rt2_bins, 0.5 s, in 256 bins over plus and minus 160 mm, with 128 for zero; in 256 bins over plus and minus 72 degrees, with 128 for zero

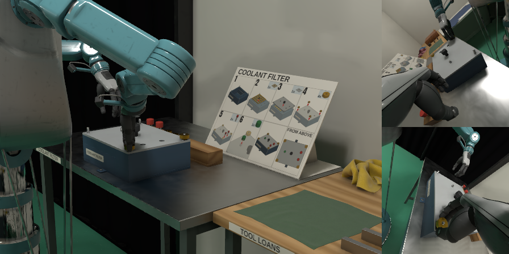R 302 -119 106, 0 1 -100, 54 84 1, 21, tips 15 29 124, 24 65 125, 7 66 125. L 438 228 123, 0 0 -100, -16 99 0, 50, tips 15 -14 124, 22 -79 125, 4 -79 125. Base. Camera -445 -1349 511, 60 76 -24, 79 -62 0

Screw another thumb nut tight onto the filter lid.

0 126 128 128 128 129 95 239 129 127 128 128 128 128 128 128 128 128 128 128 128 128 128 122 128 128 128 128 128 128 128 128 128 128 128 128
